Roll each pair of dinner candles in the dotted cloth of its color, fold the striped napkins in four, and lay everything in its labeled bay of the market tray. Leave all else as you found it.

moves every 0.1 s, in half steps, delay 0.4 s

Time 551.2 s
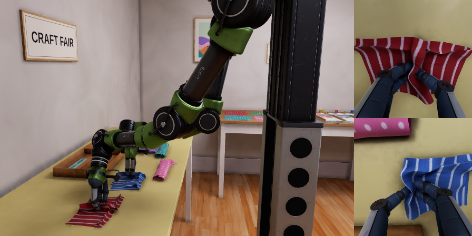C511 R448627570500600500494500400001t500490645i512509647m488508647e532558546 L429628496499600500482500402000t500510646i512495647m488495647e499544465

Rt500507497i500492497m500493497
Rt500514493i500488494m500488494
Rt500520490i500484492m500485492
hold
Rm500485493
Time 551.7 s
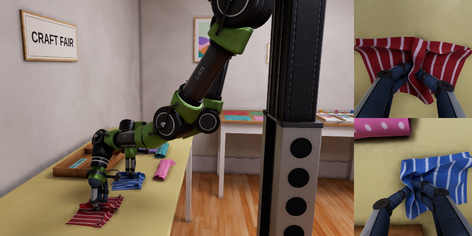C511 R448627570500600500494500400000t500490647i512507648m488505648e532558546 L429628496499600500482500402000t500510646i512495647m488495647e499544465

hold
hold
hold
R501486494 L504488497
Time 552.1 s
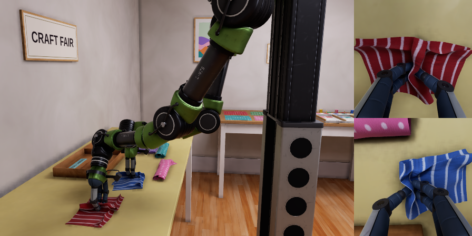C511 R448627570500600500494500400000t500490646i512506648m488504647e532558546 L429628496499600500482500402000t500510646i512495647m488495647e499544465

R502468486500498500500 L504470497500502502500
R501444476500496500500 L503444496501504504500
R502428467500492500500i500486493 L505426493501506504500
R501426464500486502500 L507424489499510506500
R503434463500478502500 L508428487499516506500
R502444466501472504500 L508440485499524504500
R502452467501466504500 L508448483499530504500
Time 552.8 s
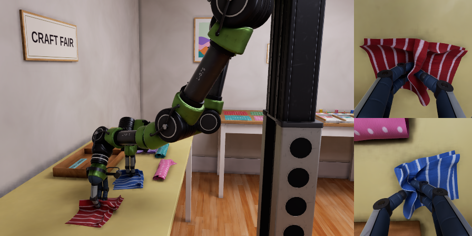C511 R448623568501600500495500400000t500492645i512504647m488504647e533558545 L429624496499600500481500402000t500509645i512495647m488496647e501546463

R500454468503464506500 L508454483497534504500
R500456468503464506500 L510458481497534506500
R500458466501464506500 L511460478497534506500
R500460466501464504500 L511462476499534506500
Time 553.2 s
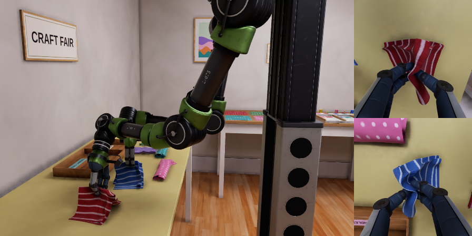C511 R448611562499600501506501400000t500492645i512504647m488504647e536558545 L430612494495600500473499404000t500509645i512495647m488496647e507550459

R499466464501464504500 L511464474499534504500
R500468466503464504500 L509468473499534504500
R498472468503462504500 L509472473497534504500
R498476470502462502500 L509476475496534503500
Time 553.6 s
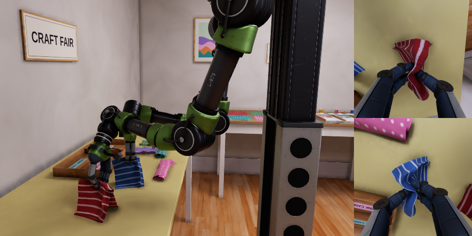C511 R447603557496600501527502404000t500492645i512504647m488504647e540559544 L431604491492600500454496411000t500509645i512495647m488496647e513553455

R498482470502462502500 L509478477496534501500
R498482472502464502500 L509482477498534500500
R498484472502464500500 L509482475498534500500
R496484470502464500500 L510484472496534501500
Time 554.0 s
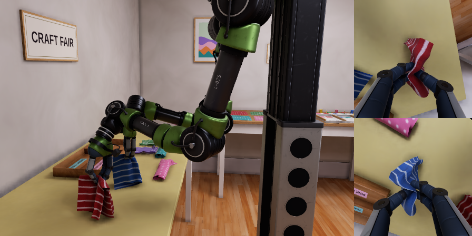C511 R447597550493600501550504414000t500492645i512504647m488504647e544559544 L433598486490599501435494424000t500509645i512495647m488496647e521556448

R496486470502464500500 L510484472496534501500
R496486470502462502500 L510486472496534501500
R498486470502462502500 L509486473496534501500
R498486470502462502500 L509486473496534501500
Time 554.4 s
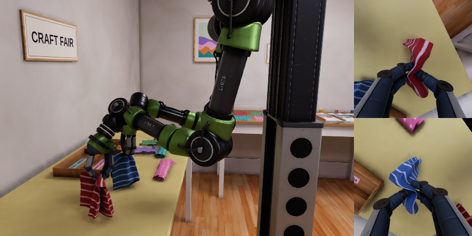C511 R446595546493600501566506425000t500493645i512504647m488504647e545559545 L434595482490599501422493438000t500509645i512495647m488496647e524557445

R496486470502464502500 L510484472496534501500
R496486470502464500500 L510486472498534498500
R496486470502464500500 L510486472498536498500
R496486470502464500500 L508486471498536500500
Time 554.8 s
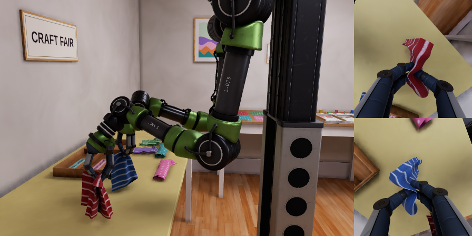C511 R445592540492600501583507444000t500493645i512503647m488504647e547559545 L435593477490599501410491457000t500509645i512495647m488496647e530558441

R496486470502464502500 L510486472496534501500
R496486470502464502500 L510488472496534501500
R498488472502466502500 L509488475496530501500
R497490474502470500500 L509488477498528500500
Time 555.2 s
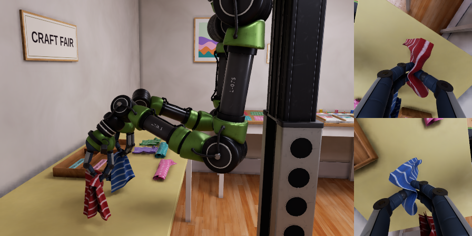C511 R444590535492600501592507461000t500493645i512503647m488504647e546559545 L437591473491600501404491475000t500509645i512495647m488496647e533559438

R500492482500476500500 L508492483498520500500i500512494
R498494488500484500500 L505494489498514500500
R501496494 L503496494
L502498498500504500500
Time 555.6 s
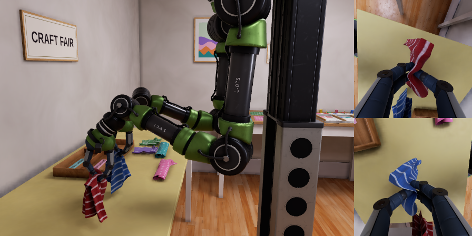C511 R443588530491600501598509482000t500493645i512503647m488504647e546559545 L438588468491600501401491495000t500508645i512495647m488496647e537559436

L502498500
hold
hold
hold
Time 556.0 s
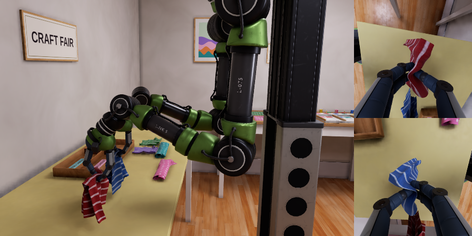C511 R443587528492600501599508493000t500493645i512503647m488504647e545559544 L439587466491600500401491505000t500508645i512495647m488496647e539559435

hold
hold
hold
hold
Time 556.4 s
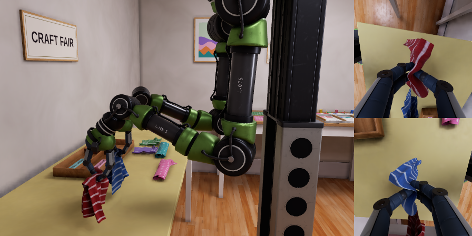C511 R443587528492600500599508494000t500493645i512503647m488504647e545559544 L439587466491600501401491506000t500508645i512495647m488496647e539559435

R493494507 L499494510
R484488514 L495490525
R469482526 L488484544500502500500
R458476534 L483480557
R453474539500502500500 L480478565500504500500
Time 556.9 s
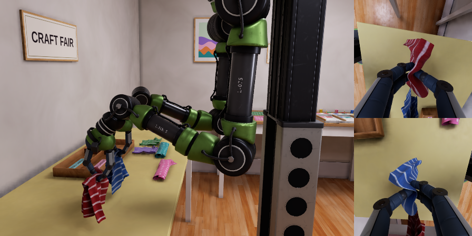C511 R443587528492600500599508493000t500493645i512503647m488504647e546559544 L439587466491600501401491506000t500508645i512495647m488496647e539559435

R451472539 L481476567500504500500
R454474536 L484478563
R460476533 L487478554
R471480524 L491484540500502500500
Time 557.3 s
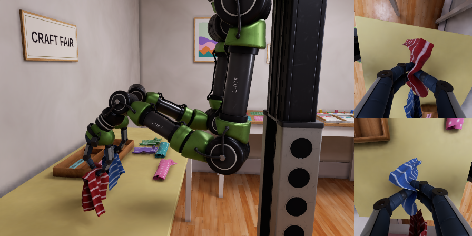C511 R437584532492600500599508493000t500493645i512503647m488504647e541559544 L436585473491600501401491507000t500508645i512495647m488496647e534559437

R482486515502502502500 L493488527
L498494514
R498496502
R500498500500500500500
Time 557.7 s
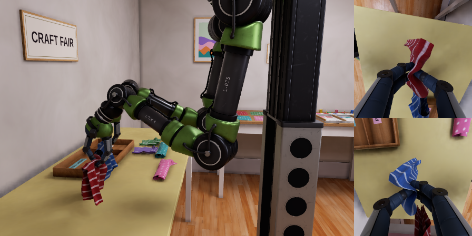C511 R429580538492600500599508493000t500493645i512503647m488504647e532558543 L433581484491600500401491508000t500508645i512495647m488496647e527558442

hold
R502498500
hold
hold
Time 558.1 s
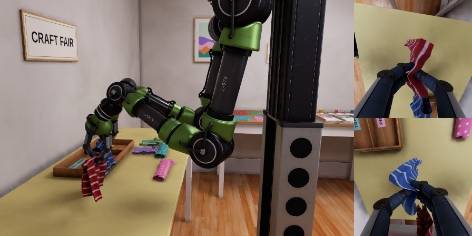C511 R427579540491600501599509492000t500493645i512503647m488504647e530557543 L432580486491600500401491509000t500508645i512495647m488496647e524557444

B500497500
B501492500
B502486500
B502480500
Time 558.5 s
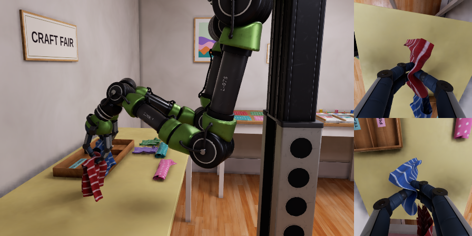C511 R427579540492600501599508492000t500493645i512503647m488504647e529557543 L432580486491600500401491509000t500508645i512495647m488496647e524557444

B502475500
B503470501
B504465501
B505460500
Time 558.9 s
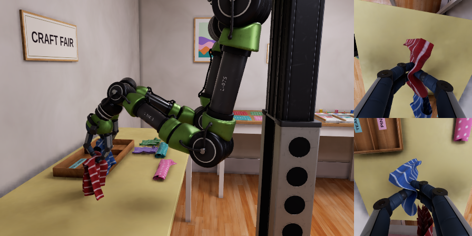C511 R427579545492600501599508492000t500493645i512503647m488504647e529557549 L432580491491600501401491509000t500508645i512495647m488496647e524557449

B505456500
B505452500
B505448501
B506444501
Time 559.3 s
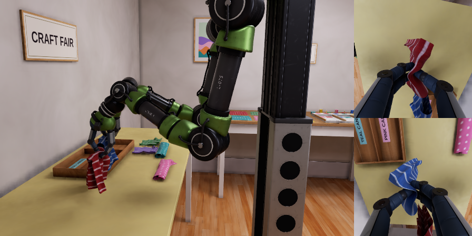C511 R426579557492600501599509492000t500493645i512503647m488504647e528557559 L432580504491600501401491509000t500508645i512495647m488496647e524557459

B506441501
B507438500
B507436500
B507433500
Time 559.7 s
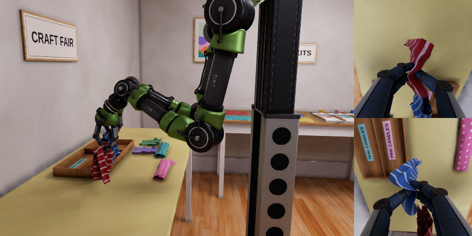C511 R425579582492600501599509492000t500493645i512503647m488504647e527557586 L430580528491600501401491509000t500508645i512495647m488496647e523557486

B507432501
B508430501
B508430501
B508429500
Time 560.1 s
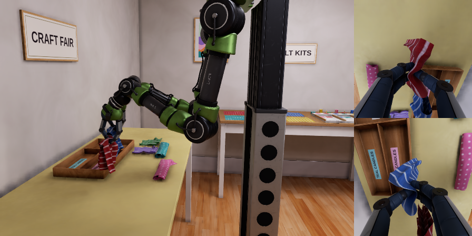C511 R424579606492600501599508492000t500493645i512503647m488504647e526557606 L429580552491600501401491509000t500508645i512495647m488496647e522557507

B507429500
B507429501
B507431501
B508432501
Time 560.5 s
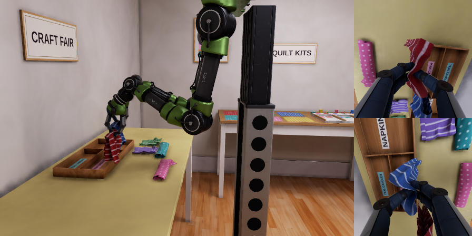C511 R422579636492600501599509493000t500493645i512503647m488504647e524557636 L428580583491600500401491509000t500508645i512495647m488496647e520557537

B507434500
B507436501
B507438501
B507441501
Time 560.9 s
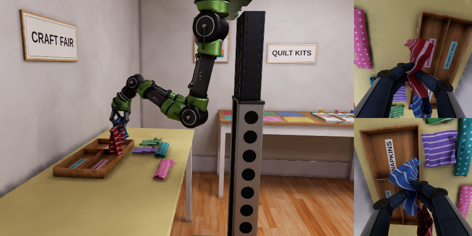C511 R421579667492600501599509493000t500493645i512503647m488504647e523557667 L426580613491600500401491508000t500508645i512495647m488496647e519557567

B506444500
B505448500
B505452500
B504457500
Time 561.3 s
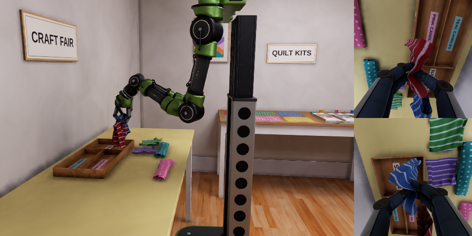C511 R419579694492600501599508493000t500493645i512503647m488504647e521557695 L425580640491600500401491508000t500508645i512495647m488496647e517557595

B504461501
B504466501
B504471500
B503476500
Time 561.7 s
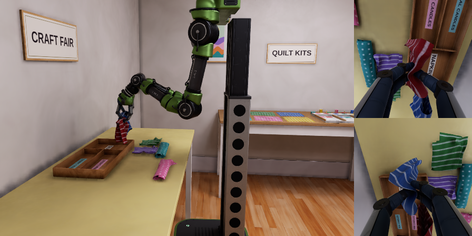C511 R418579718492600501599508493000t500493645i512503647m488504647e520557723 L423580665491600500401491508000t500508645i512495647m488496647e516557623

B502481500
B501486500
B500492500
hold
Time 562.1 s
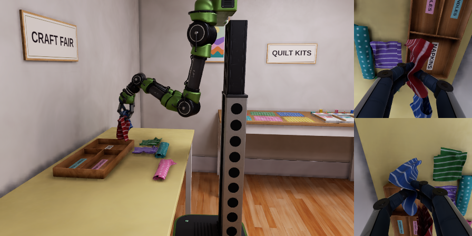C511 R416579731492600501599508493000t500493645i512503647m488504647e519557736 L422580678491600500401491508000t500508645i512495647m488496647e515557636

hold
hold
hold
hold
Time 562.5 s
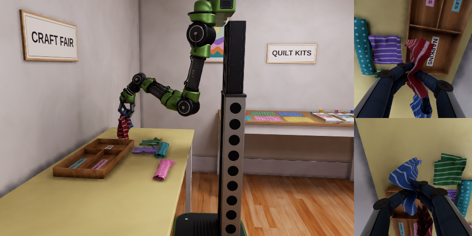C511 R417579735492600501599508493000t500493645i512503647m488504647e519557740 L423580682491600500401491508000t500508645i512495647m488496647e515557640

hold
hold
hold
hold
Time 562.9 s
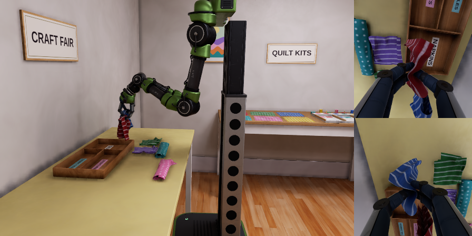C511 R416579734492600501599508493000t500493645i512503647m488504647e519557739 L422580681491600500401491508000t500508645i512495647m488496647e515557640

hold
hold
hold
hold
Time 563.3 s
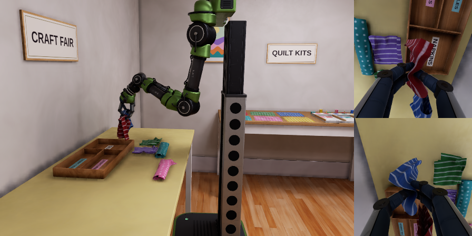C511 R417579735492600501599509493000t500493645i512503647m488504647e519557740 L423580681491600500401491508000t500508645i512495647m488496647e515557640

hold
hold
hold
hold
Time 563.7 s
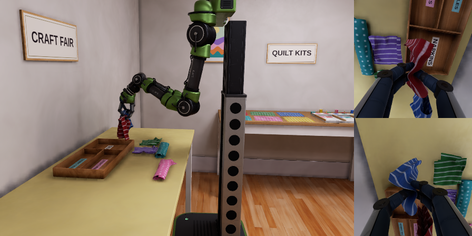C511 R417579735492600501599508493000t500493645i512503647m488504647e519557740 L423580681491600500401491508000t500508645i512495647m488496647e515557640

hold
L500508498
L496520496
L493534495500502498500
L489546495
L489552495500504496500
L487556495
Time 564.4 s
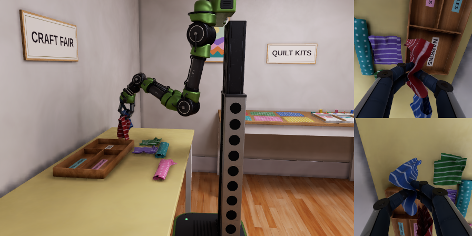C511 R417579735492600501599508493000t500493645i512503647m488504647e519557740 L422581681491600500401491508000t500508645i512495647m488496647e515557640

L483554496499502494500
L480552498501500494500
L474548501501500490500
L468546502501500490500
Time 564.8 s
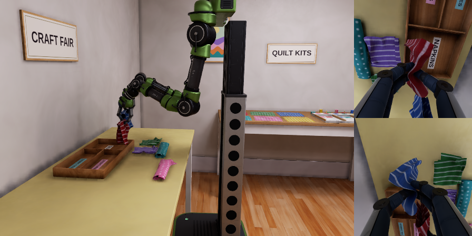C511 R417579735492600501599508493000t500493645i512503647m488504647e519557740 L420589680493600500401493510000t500508645i512495647m488496647e515557639

L460540503499500488500
L458538503499500488500
L456536503499500488500
L458536503499500490500
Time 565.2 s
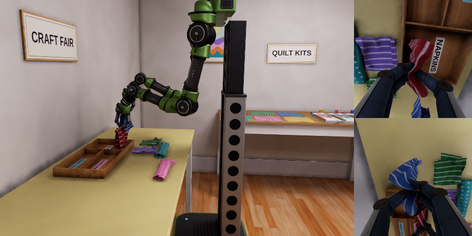C511 R417579735492600501599509493000t500493645i512503647m488504647e519557740 L417598680497600500401497510000t500508645i512495647m488496647e513557640

L458536503501500490500
L458538503501500492500
L458538503499500492500
L456538503499500494500
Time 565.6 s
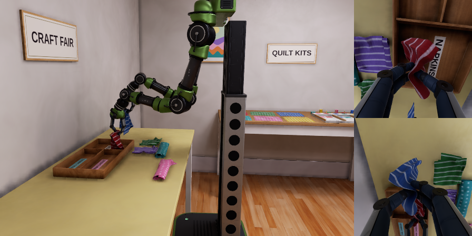C511 R416579735492600501599509493000t500493645i512503647m488504647e519557740 L410605681505600499401505510000t500508645i512495647m488496647e503554643

L456536505499500494500
L456536505501500494500
L456536505501500492500
L456534503499500494500
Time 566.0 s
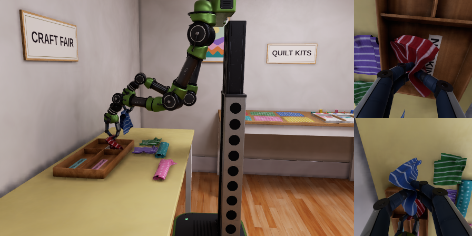C511 R417579735492600501599509493000t500493645i512503647m488504647e519557740 L402612681511599499401511510000t500508645i512495647m488496647e493550647

L458528503499500494500
L464524502
L472516501
L482510500500500500500
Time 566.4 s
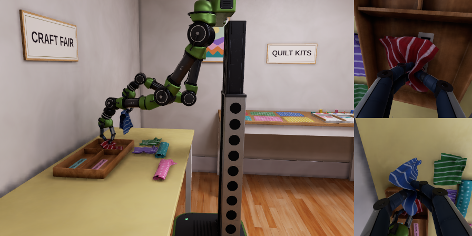C511 R416579735492600501599509493000t500493645i512503647m488504647e519557740 L394619682516599499402516510000t500508645i512495647m488496647e482543650

hold
hold
hold
hold
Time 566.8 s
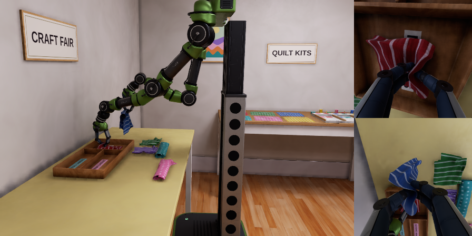C511 R416579735492600501599508493000t500493645i512503647m488504647e519557740 L387624683519598499402519510000t500508645i512495647m488496647e468531654

hold
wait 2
L504496500
hold
hold
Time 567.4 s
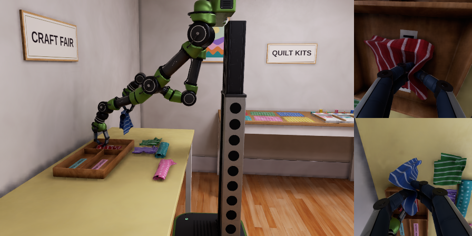C511 R417579735492600501599508493000t500493645i512503647m488504647e519557740 L386624683519598499402519510000t500508645i512495647m488496647e467530655

hold
Lt500484492
L502496498t500493496i500503497m500504497
L500492498t500510500i500487500m500487500
L496486498500500502500t500521500i500478500m500476500
L490476499501500506500t500524501i500474501m500475500
L486470500501500510500t500516500i500483500m500483500
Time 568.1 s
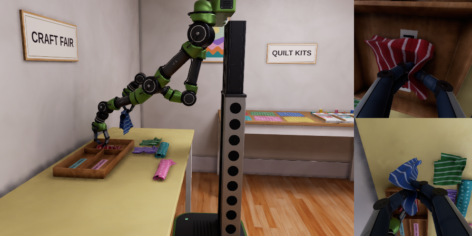C511 R417579735492600501599508493000t500493645i512503647m488504647e519557740 L386624683519598499402519510000t500508645i512495647m488496647e467530655

L486464500501500512500i500492500
L488462499502500514500t500501500
L492460499500500514500
L498460498500500516500
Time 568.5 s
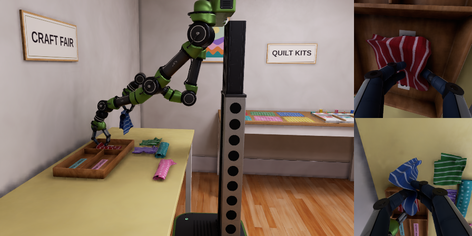C511 R416579735492600501599508493000t500493645i512503647m488504647e519557740 L384622683517599499402517510036t500528646i512474647m488475647e468531654

L505460495500498514500
L511460491501496512500
L516464486501494510500
L520468484501494508500
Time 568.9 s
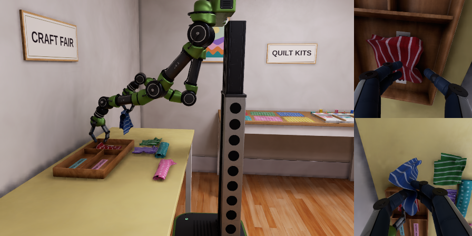C511 R417579735492600501599508493000t500493645i512503647m488504647e519557740 L382615683509600499401509510044t500531645i512470647m488470647e472536653

L524470479501494506500
L524470479501494506500
L524470479501492506500
L524472481501492506500
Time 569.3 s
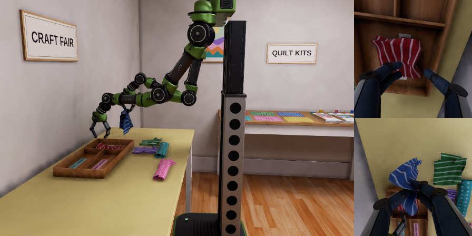C511 R417579735492600501599508493000t500493645i512503647m488504647e519557740 L383609682501600500400501508044t500531645i512470647m488470647e480542650

L524474481500492504500
L522478483500494504500
L514482486
L511488491498498502500
